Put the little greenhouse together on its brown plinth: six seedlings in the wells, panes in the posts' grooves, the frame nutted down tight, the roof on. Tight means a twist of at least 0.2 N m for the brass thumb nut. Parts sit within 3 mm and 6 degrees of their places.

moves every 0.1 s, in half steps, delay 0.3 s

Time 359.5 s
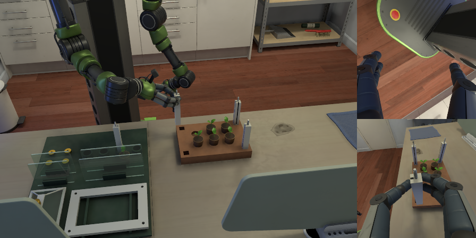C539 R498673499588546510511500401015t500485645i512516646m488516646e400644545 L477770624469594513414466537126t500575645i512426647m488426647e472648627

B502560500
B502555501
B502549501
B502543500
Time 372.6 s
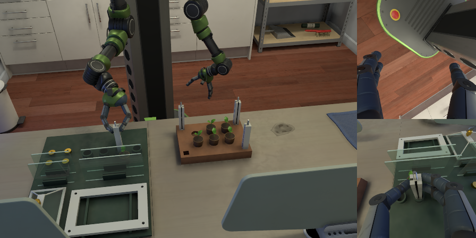C539 R438689473509558419401500489015t500484644i512516646m488516646e431648600 L522770650469594513414466537126t500575645i512426647m488426647e517648653

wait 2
R499478502
R502456501
R522436499
R550432494
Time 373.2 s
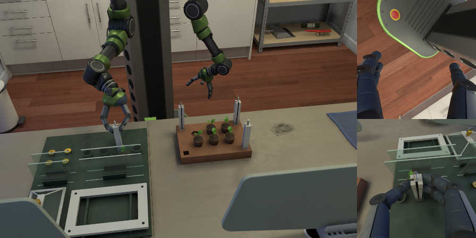C539 R438689473509558419401500489015t500485644i512516646m488516646e431648600 L522770650469594513414466537126t500575645i512426647m488426647e517648653

R584444488
R607462485
R624476485
R630482484
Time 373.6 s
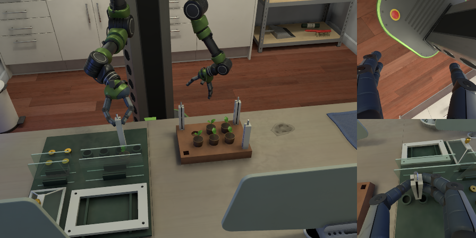C539 R445678472509558419401500489014t500485644i512516646m488516646e430648601 L522770650469594513414466537126t500575645i512426647m488426647e517648653

R632484485
R632486485
R632486485
R630488484
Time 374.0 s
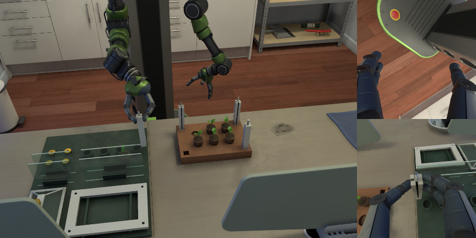C539 R466675468508558419401499489014t500485644i512516646m488516646e428648597 L522770650469594513414466537126t500575645i512426647m488426647e517648653

R624496485
R610506488
R583522493
R550534496
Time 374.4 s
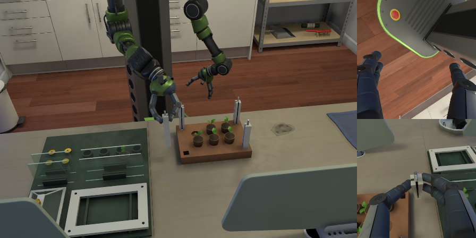C539 R489674465508558419401499489014t500485644i512516646m488516646e431648587 L522770650469594513414466537126t500575645i512426647m488426647e517648653

R525530500
hold
hold
hold
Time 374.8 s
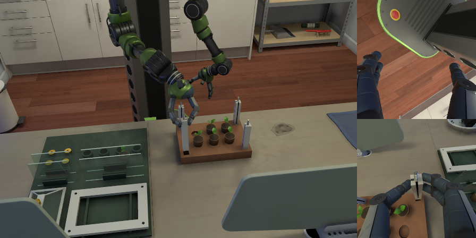C539 R500678464509558419401500489014t500485644i512516646m488516646e434648582 L522770650469594513414466537126t500575645i512426647m488426647e517648653

hold
R498502500500502502500
R500506500501504504500
R500508500503508505500
R502510500
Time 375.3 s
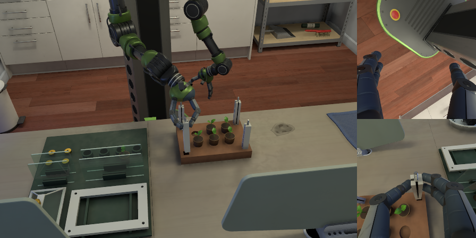C539 R500679464509558419401500489014t500485644i512516646m488516646e435647582 L522770650469594513414466537126t500575645i512426647m488426647e517648653

R500510500
R500512500500502502500
R499514502
R499514502
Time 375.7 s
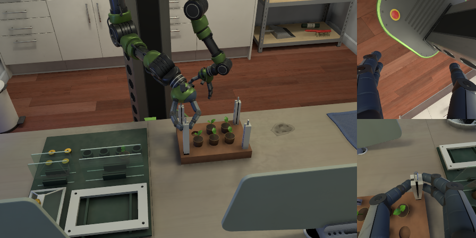C539 R500681464504559419400497493014t500485644i512516646m488516646e435647581 L522770650469594513414466537126t500575645i512426647m488426647e517648653

R499512502
R499512502t500514495m500486494
R499512502
R499514502
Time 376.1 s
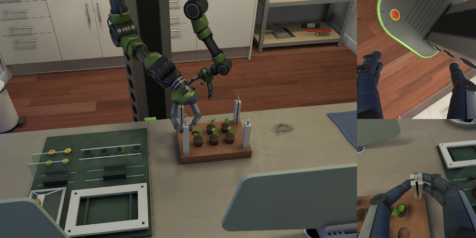C539 R500684464504559419400497493014t500485644i512516646m488516646e436647581 L522770650469594513414466537126t500575645i512426647m488426647e517648653

R498514500
R500514500
R500512500
R499512502
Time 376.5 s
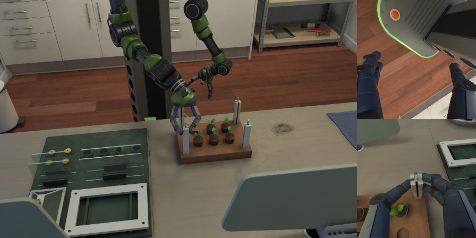C539 R500686464504559419400497493015t500484644i512516646m488516646e436647581 L522770650469594513414466537126t500575645i512426647m488426647e517648653

R499512502
R499510502
hold
hold
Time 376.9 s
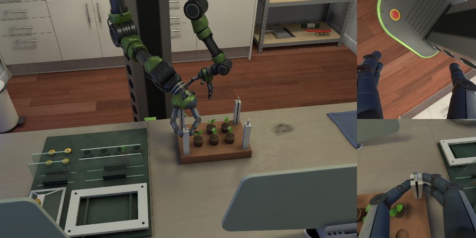C539 R500689464504559419400497493015t500484644i512516646m488516646e436647581 L522770650469594513414466537126t500575645i512426647m488426647e517648653

Rt500513495i500490496m500487495
Rt500506498i500495498m500494498
Rt500499500i500501500m500501500
Rt500498500i500502500m500502500
Rt500497500i500503500m500503500
Rt500496500i500504500m500503500
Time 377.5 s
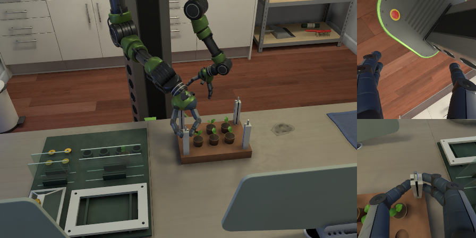C539 R500689464504559419400497493016t500484644i512517646m488517646e436647581 L522770650469594513414466537126t500575645i512426647m488426647e517648652

Rt500490500i500509500m500509500
Rt500486500i500513500m500514500
Rt500488501
Rt500492501
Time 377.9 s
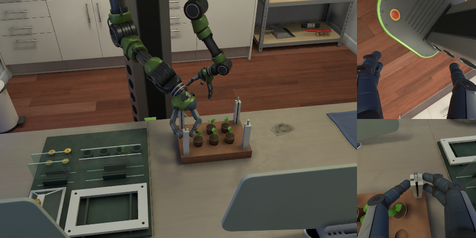C539 R500690464504559419400497493025t500479645i512522646m488521646e436647581 L522770650469594513414466537126t500575645i512426647m488426647e517648653

hold
hold
Ri500501500
hold
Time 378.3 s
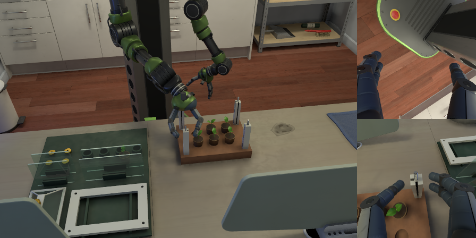C539 R500689464504559419400497493050t500466646i512533646m488533646e436647581 L522770650469594513414466537126t500575645i512426647m488426647e517648653

hold
R499484502
R499464502
R499436502
R500410500
R500400500
R500402500
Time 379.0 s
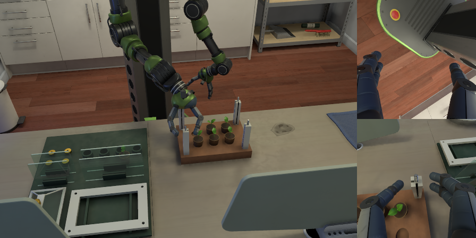C539 R500685464504559419400497493050t500466646i512533646m488533646e436647581 L522770650469594513414466537126t500575645i512426647m488426647e517648653

R498426500
hold
hold
hold
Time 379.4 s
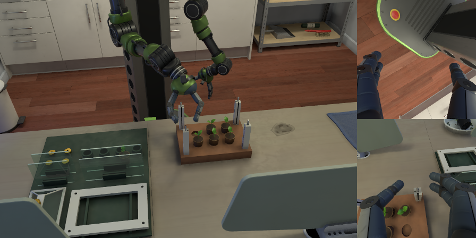C539 R500669464504559419400497493050t500466646i512533646m488533646e436647580 L522770650469594513414466537126t500575645i512426647m488426647e517648653

R499498502
hold
B501501500
B507506500
B516515500
B525525499
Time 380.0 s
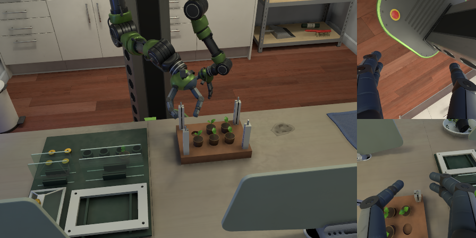C539 R500667464504559419400497493050t500466646i512533646m488533646e436647580 L522770650469594513414466537126t500575645i512426647m488426647e517648652

B533532499
B539538499
B543542499
B544543498
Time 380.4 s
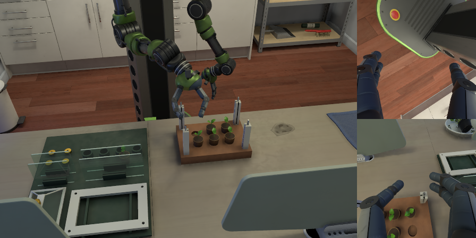C539 R509667461504559419400497493050t500466646i512533646m488533646e450647577 L532769647469594513414466537126t500575645i512426647m488426647e530648649

B543542498
B540539499
B535534499
B528526499
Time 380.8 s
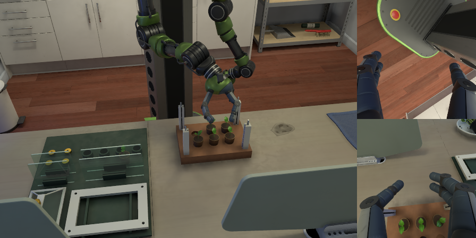C539 R536667455503559419400496494050t500466646i512533646m488533646e475647571 L558770640469594514414466538126t500575645i512426647m488426647e556648643

B519518500
B509509500
hold
hold
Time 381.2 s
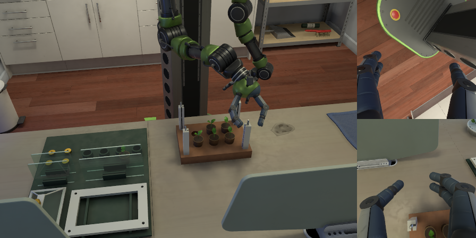C539 R555667450503559419400496494050t500466646i512533646m488533646e491647567 L578770635468594514414465538126t500575645i512426647m488426647e573648638

hold
hold
hold
hold
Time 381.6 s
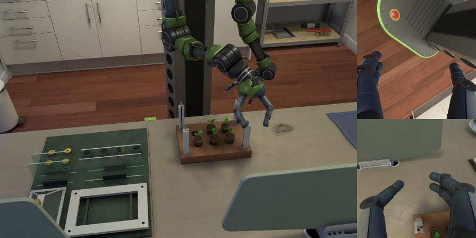C539 R555667450503559419400497494050t500466646i512533646m488533646e492647567 L578770635469594514414466538126t500575645i512426647m488426647e573648638

hold
hold
hold
hold
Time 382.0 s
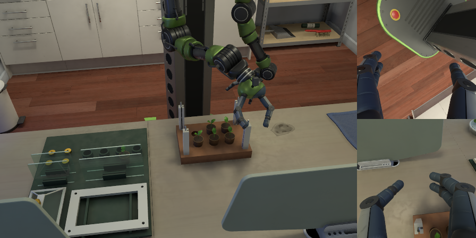C539 R556667449503559419400496494050t500466646i512533646m488533646e492647566 L579770635469594514414466538126t500575645i512426647m488426647e574648638

hold
hold
R488482503
R470470505502500500500
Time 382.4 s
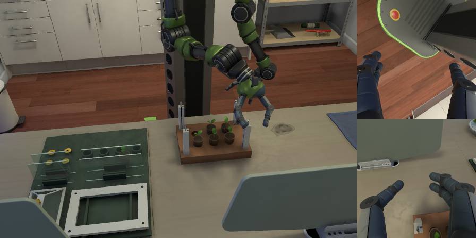C539 R555667449503559419400497494050t500466646i512533646m488533646e492647566 L579770635469594514414466538126t500575645i512426647m488426647e574648638

R440472509506502501500
R414488509510504500500
R391506510512506499500
R377516512515506501500
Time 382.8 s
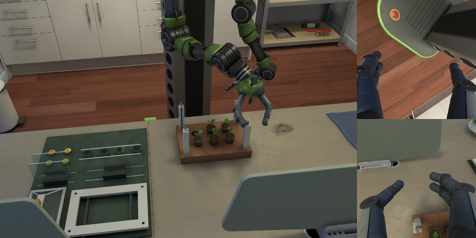C539 R553664450503560420400497494050t500466646i512533646m488533646e491647567 L579770635469594514414466538126t500575645i512426647m488426647e574648638

R371524513516508500500
R369526514518508500500
R371528513520508499500
R369528514520508499500
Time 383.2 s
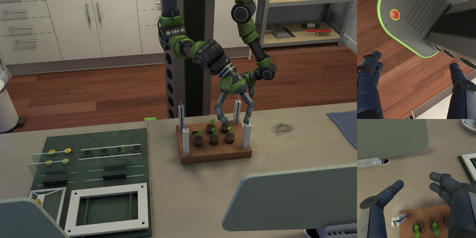C539 R534665451501566425400497497050t500466646i512533646m488533646e487648573 L579770635469594514414466538126t500575645i512426647m488426647e574648638

R369530514520510499500
R369530514520510499500
R371530513520510499500
R371530513520508499500
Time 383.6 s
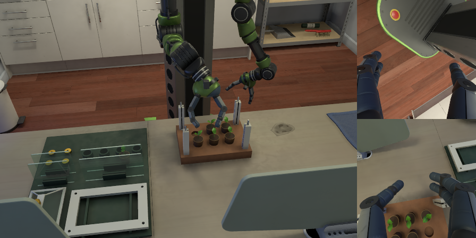C539 R512671454498574433400498501050t500466646i512533646m488533646e486648575 L579770635469594514414466538126t500575645i512426647m488426647e574648638

R371534513520508499500
R371534513520508499500
R373536513520510499500
R371536513520510499500
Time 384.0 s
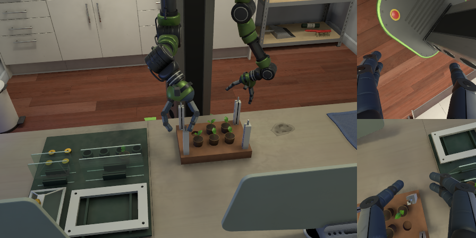C539 R490676456496581442400499505050t500466646i512533646m488533646e485648572 L579770635469594514414466538126t500575645i512426647m488426647e574648638

R371536513520508497500
R373536513520508497500
R384540512516506498500
R398546511514506499500
